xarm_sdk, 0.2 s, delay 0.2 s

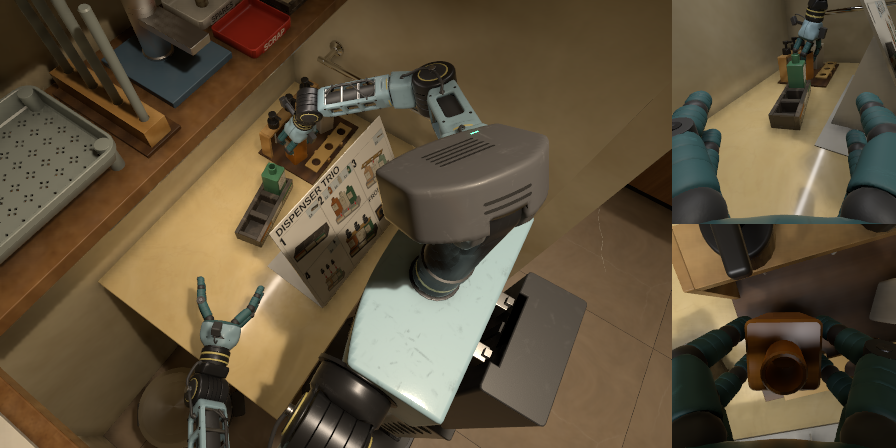R 553 -374 87, 30 -9 -95, -28 -96 1, 46, tips 19 -31 131, 19 31 131, -19 31 131, -19 -31 131. L 408 97 164, 44 -90 -7, -89 -43 -13, 112, tips 19 66 131, 19 -66 131, -19 -66 131, -19 66 131. Base. Camera 85 240 1099, 20 -40 -90, -85 -52 4
right.set_servo_cartesian([552.9, -374.1, 87.1, 179.7, -18.1, -16.0])
right.set_gripper_position(347)
right.move_thumb(18.6, -30.9, 130.8)
right.move_index(18.6, 30.8, 131.2)
right.move_middle(-18.6, 30.8, 131.2)
right.move_ring(-18.6, -30.9, 130.9)
left.set_servo_cartesian([407.7, 97.4, 164.4, -117.8, -81.3, -126.4])
left.set_gripper_position(850)
left.move_thumb(18.6, 66.1, 131.0)
left.move_index(18.6, -66.2, 131.0)
left.move_middle(-18.6, -66.2, 131.0)
left.move_ring(-18.6, 66.2, 131.0)
base.move(0.0, 0.0, 0.0)

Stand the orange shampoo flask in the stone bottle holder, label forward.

right.set_servo_cartesian([546.7, -369.6, 109.4, 179.0, -16.6, -10.5])
right.set_gripper_position(227)
right.move_thumb(18.6, -22.3, 128.9)
right.move_index(18.6, 16.5, 128.2)
right.move_middle(-18.6, 16.5, 128.3)
right.move_ring(-18.6, -17.4, 128.0)
left.set_servo_cartesian([407.8, 97.3, 164.5, -117.4, -81.2, -126.7])
base.move(0.1, 0.0, 0.0)
